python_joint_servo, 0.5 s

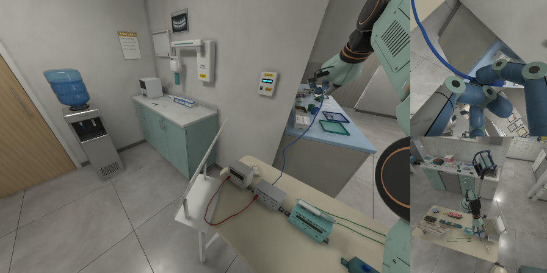R joints 17 20 35 4 82 -2, 593 -158 1390, 55 -14 -82, 80 -19 57, 14, tips 0 28 101, 7 2 128, -9 2 129. Torso joints 250. Base. Camera 64 217 1521, 85 7 -52, 8 -100 0
arm.servo_j([0.299, 0.341, 0.605, 0.070, 1.436, -0.034])
arm.gripper.move(0.014)
arm.move_thumb(0.000, 0.028, 0.101)
arm.move_index(0.007, 0.002, 0.128)
arm.move_middle(-0.009, 0.002, 0.129)
torso.move(0.250)
base.move(0.000, 0.000, 0.000)

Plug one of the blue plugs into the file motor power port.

arm.servo_j([0.297, 0.254, 0.712, 0.068, 1.342, -0.035])
arm.gripper.move(0.000)
arm.move_index(-0.002, 0.000, 0.121)
arm.move_middle(-0.003, 0.001, 0.126)
